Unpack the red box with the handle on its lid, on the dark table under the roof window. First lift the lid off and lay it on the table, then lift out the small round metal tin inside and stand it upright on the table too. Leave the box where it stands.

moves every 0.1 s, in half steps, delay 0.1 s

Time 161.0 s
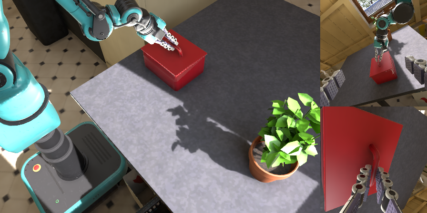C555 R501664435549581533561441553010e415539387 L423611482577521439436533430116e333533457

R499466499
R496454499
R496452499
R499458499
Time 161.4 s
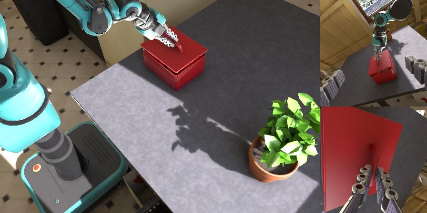C555 R501659435548581533561442553010e410537385 L423611482577521439436533430116e333533457

R499470499
hold
hold
hold
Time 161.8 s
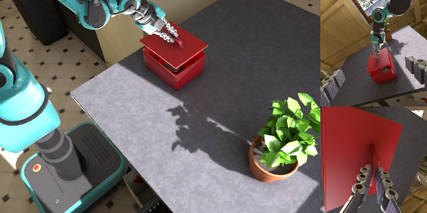C555 R501654435549581533561441553010e406535383 L423612482577521439436533430116e333533457

hold
R517496489500502500500
R538496476500504500500
R566496458500506500500
R586498444500508500500
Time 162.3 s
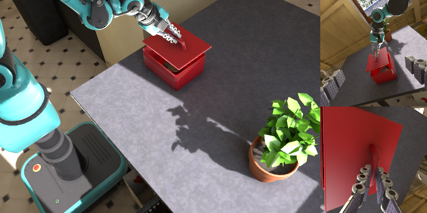C555 R505654433549581533562441552010e407535382 L423611482577521439436533430116e333533457

R601498434500510500500
R607496428499512499500
R608496430500512497500
R608496430500512497500
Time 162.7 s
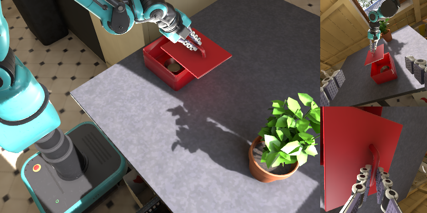C555 R523655422550581530565442549010e416539381 L423612482577521440436533430116e333533457

R608496430500512497500
R608498430500512500500
R606510430499512499500
R600526433499510499500
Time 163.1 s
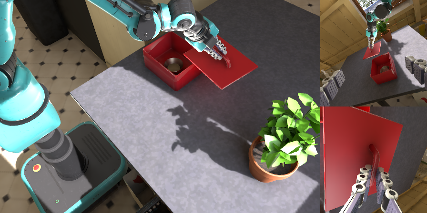C555 R543655409552581526568442544010e426544378 L423611482577521440436533430116e333533457

R587552443500510497500
R569576456
R545596471500506500500
R524604481
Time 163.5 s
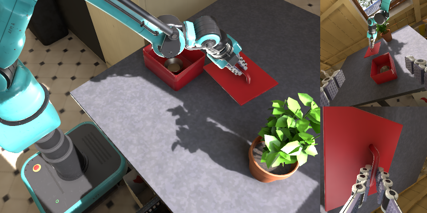C555 R559666399554581524570441540010e440554376 L423611482577521440436533430116e333533457

R508596491
R500580497
R497558500
R496538501
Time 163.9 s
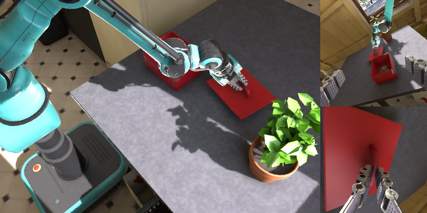C555 R561683398554581523571441539010e450565376 L423611482577521440436533430116e333533457

R496520501
R496508501500500500514
hold
hold
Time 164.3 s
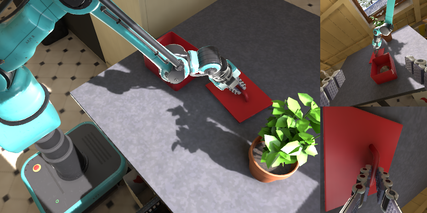C555 R561687398554581523571441539011e453569376 L423611482577521440436533430116e333533457

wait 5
R496494501
hold
hold
hold
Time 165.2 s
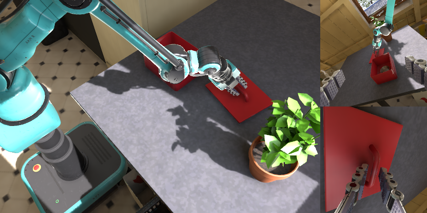C555 R561687398554581523571441540025e453569376 L423611482577521440436533430116e333533457

R487480496500500500503
R476462493500500500514
R460438492503506503500
R449422495507514504521
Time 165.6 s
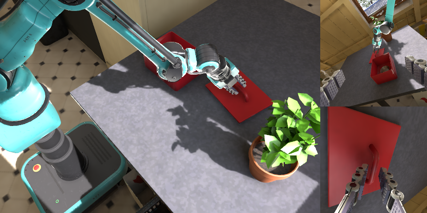C555 R559684397554581523571442539029e451567376 L424612482577521439436533430116e333533457

R443416503513522510500
R444422515516530513507
R444432523518534515500
R441442526518534515507
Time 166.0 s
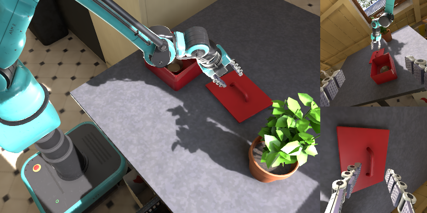C555 R550671398552582522578443527053e440555376 L423611482577521439436533430116e333533457

R439452527520534514500
R437458527520534514505
R435466529520536517500
R432472532520536517506
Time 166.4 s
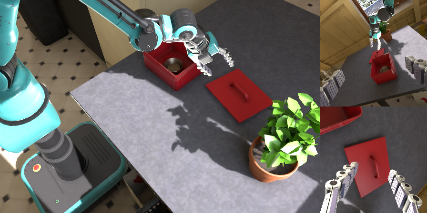C555 R539662403549585521587450500065e430547377 L423611482577521439436533430116e333533457

R431480533520534517500
R430486534518534515505
R428492533518534515500
R427496534520534517505
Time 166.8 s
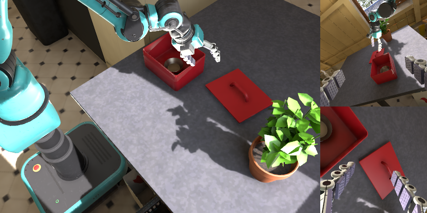C555 R527659409545587521588461475077e422542379 L423611482577521439436533430116e333533457

R427500534520534517500
R425504536520534517504
R424506537520534517500
R424506537520534517505
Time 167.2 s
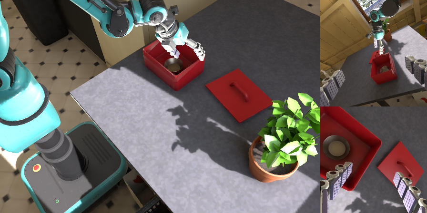C555 R514660415541589522584474452086e416539380 L423611482577521439436533430116e333533457

R424508537520534517500
R425508536518534515504
R428508536518534515500
R432506534517530514500
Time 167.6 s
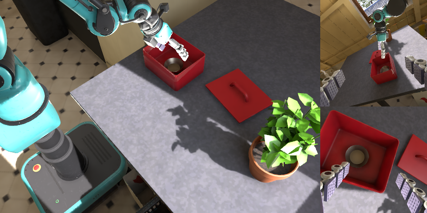C555 R501662422537590525573488433096e411537381 L423611482577521439436533430116e333533457

R444506526514524511500
R459504519511516508500
R476500510506510506500
R490498504503504503503
